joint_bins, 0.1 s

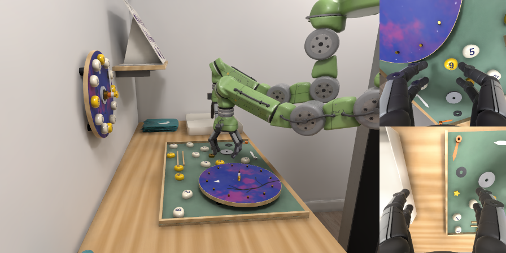R joints 34 -9 75 53 107 162 -17, 435 -439 123, 0 0 -100, 0 100 0, 126, tips 18 -74 147, 18 74 147, -18 74 147, -18 -74 147. L joints -43 17 43 50 125 141 -44, 453 -154 68, -1 1 -100, 85 -53 -1, 59, tips 18 38 147, 18 -38 147, -18 -38 147, -18 38 147. Torso joints 684. Base. Camera 643 784 463, -5 -96 -29, -100 6 -2

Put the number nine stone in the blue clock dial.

128 128 128 128 128 128 128 255 128 128 128 128 128 128 128 128 128 128 128 128 127 134 121 128 132 123 140 122 128 128 128 128 128 128 128 128 128 128 128 128 128 128 128 128
